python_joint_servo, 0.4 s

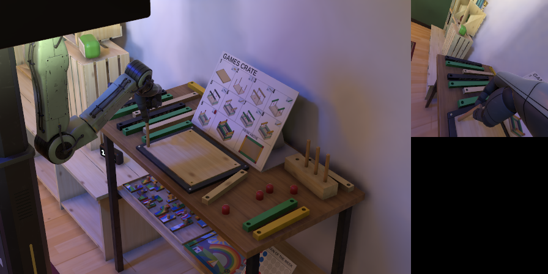R joints -5 -10 129 22 -87 -34, 445 124 143, 3 1 -100, 72 69 3, 0, tips 17 43 149, 23 69 151, 8 54 84, -14 51 75. Torso joints 745. Base. Camera -605 -1615 1289, 51 68 -52, 80 -60 0
arm.servo_j([-0.082, -0.177, 2.255, 0.392, -1.518, -0.596])
arm.gripper.move(0.000)
arm.move_thumb(0.017, 0.043, 0.149)
arm.move_index(0.023, 0.069, 0.151)
arm.move_middle(0.008, 0.054, 0.084)
arm.move_ring(-0.014, 0.051, 0.075)
torso.move(0.745)
base.move(0.000, 0.000, 0.000)

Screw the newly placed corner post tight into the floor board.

arm.servo_j([-0.083, -0.177, 2.255, 0.391, -1.518, -0.595])
arm.gripper.move(0.005)
arm.move_thumb(0.021, 0.039, 0.149)
arm.move_index(0.021, 0.074, 0.151)
arm.move_ring(-0.014, 0.051, 0.074)
